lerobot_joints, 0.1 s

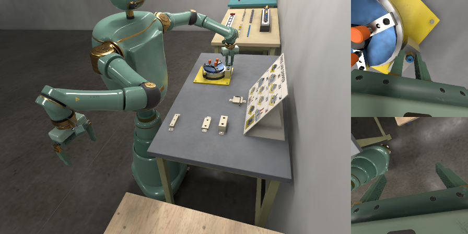R joints 83 17 78 118 39 139 -7, 162 -579 274, 0 0 -100, 0 -100 0, 110. L joints 51 80 -66 86 108 -85 152, 385 547 90, 0 0 -100, 85 53 0, 24. Torso joints 419. Base. Camera 732 -873 805, -40 67 -63, 89 44 -10
{"right_j1.pos": 82.8, "right_j2.pos": 17.2, "right_j3.pos": 77.6, "right_j4.pos": 117.8, "right_j5.pos": 38.7, "right_j6.pos": 139.3, "right_j7.pos": -7.0, "right_grip.pos": 100, "left_j1.pos": 51.1, "left_j2.pos": 79.8, "left_j3.pos": -66.2, "left_j4.pos": 86.0, "left_j5.pos": 108.4, "left_j6.pos": -84.5, "left_j7.pos": 151.8, "left_grip.pos": 22, "t1.pos": 419.4, "forward.pos": 0.0, "left.pos": 0.0, "turn_left.pos": 0.0}

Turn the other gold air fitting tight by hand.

{"right_j1.pos": 83.0, "right_j2.pos": 17.2, "right_j3.pos": 77.5, "right_j4.pos": 117.8, "right_j5.pos": 38.5, "right_j6.pos": 139.3, "right_j7.pos": -7.0, "right_grip.pos": 100, "left_j1.pos": 55.2, "left_j2.pos": 80.1, "left_j3.pos": -71.0, "left_j4.pos": 86.0, "left_j5.pos": 108.9, "left_j6.pos": -83.6, "left_j7.pos": 139.1, "left_grip.pos": 0, "t1.pos": 418.6, "forward.pos": 0.0, "left.pos": 0.0, "turn_left.pos": 0.0}
